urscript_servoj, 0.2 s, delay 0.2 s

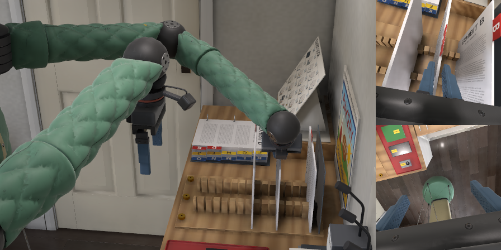R joints 98 48 -82 123 -79 98 -104, 626 -147 488, 0 0 -100, 0 -100 0, 110. L joints 84 36 -100 81 60 -106 137, 900 339 226, -1 65 -76, 100 2 0, 14. Torso joints 816. Base. Camera 869 -1155 1081, -14 88 -46, 99 15 -2
servoj([1.7049, 0.8304, -1.4369, 2.1410, -1.3759, 1.7160, -1.8106]) # right
rq_move(0) # right
servoj([1.4732, 0.6223, -1.7456, 1.4177, 1.0419, -1.8498, 2.3908]) # left
rq_move(221) # left
set_torso([0.816])
set_base([0.000, 0.000, 0.0000])

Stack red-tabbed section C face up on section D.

servoj([1.7047, 0.8310, -1.4369, 2.1425, -1.3762, 1.7155, -1.8098]) # right
servoj([1.4578, 0.6189, -1.7483, 1.4112, 1.0333, -1.8339, 2.3970]) # left
